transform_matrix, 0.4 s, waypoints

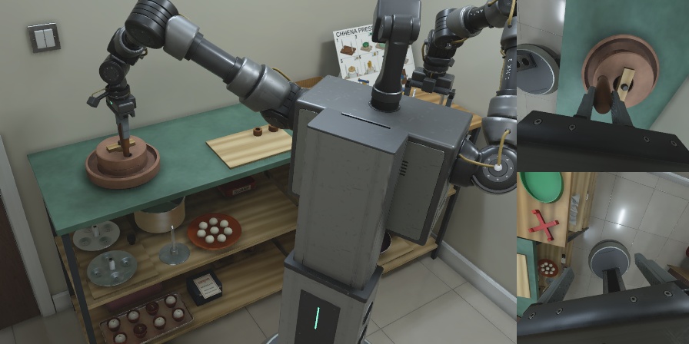R 457 -17 275, 0 0 -100, 0 -100 0, 110. L -28 755 174, 0 0 -100, 41 91 0, 28. Camera -939 -255 961, 71 41 -58, 52 -85 3
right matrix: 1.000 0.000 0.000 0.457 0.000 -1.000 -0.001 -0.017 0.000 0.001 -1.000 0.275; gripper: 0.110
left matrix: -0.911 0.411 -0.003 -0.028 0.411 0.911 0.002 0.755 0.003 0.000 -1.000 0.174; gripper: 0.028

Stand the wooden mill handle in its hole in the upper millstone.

right matrix: 1.000 -0.002 0.000 0.457 -0.002 -1.000 0.000 -0.017 0.000 0.000 -1.000 0.275
left matrix: -0.911 0.412 0.002 -0.023 0.412 0.911 -0.001 0.753 -0.002 0.000 -1.000 0.173; gripper: 0.015
